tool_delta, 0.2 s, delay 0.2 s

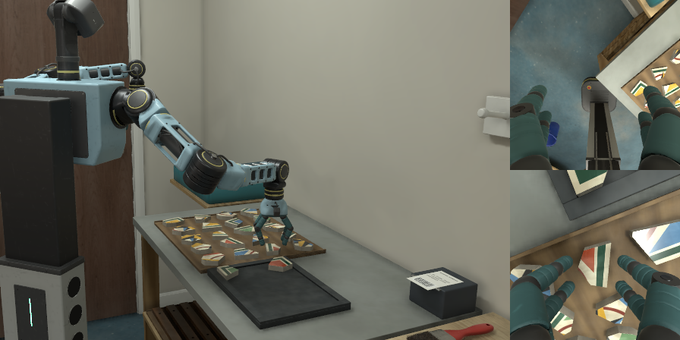R 65 585 1647, 0 100 0, -100 0 -9, 53, tips 19 -34 131, 19 35 131, -19 35 131, -19 -35 131. L -432 308 2074, 0 100 0, 94 0 -34, 112, tips 19 66 131, 19 -66 131, -19 -66 131, -19 66 131. Base. Camera 636, 0 22 98, 100 -2 0

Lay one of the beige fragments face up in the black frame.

R501501507500500500497t500502500i500499500m500499500r500501500 L500500500500500500500 B500500500
